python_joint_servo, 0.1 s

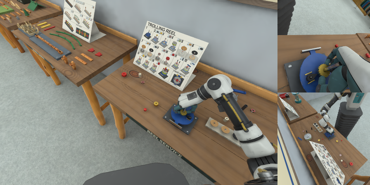R joints 7 43 110 81 -94 -58, 382 -300 901, -2 1 -100, 16 99 1, 18, tips 16 24 106, 17 69 107, 7 45 65, -10 42 57, -22 41 52. Torso joints 385. Base. Camera 76 -19 1483, 63 -11 -77, -18 -98 0
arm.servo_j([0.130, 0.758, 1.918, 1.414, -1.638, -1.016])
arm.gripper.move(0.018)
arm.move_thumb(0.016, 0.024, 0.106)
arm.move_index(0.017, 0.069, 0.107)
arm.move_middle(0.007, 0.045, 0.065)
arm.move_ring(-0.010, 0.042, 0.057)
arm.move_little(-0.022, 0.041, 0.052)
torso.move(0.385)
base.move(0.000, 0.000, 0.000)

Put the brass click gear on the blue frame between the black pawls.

arm.servo_j([0.128, 0.757, 1.919, 1.411, -1.636, -1.017])
arm.gripper.move(0.003)
arm.move_thumb(0.016, 0.027, 0.105)
arm.move_index(0.018, 0.065, 0.106)
arm.move_ring(-0.010, 0.041, 0.058)
arm.move_little(-0.021, 0.041, 0.053)
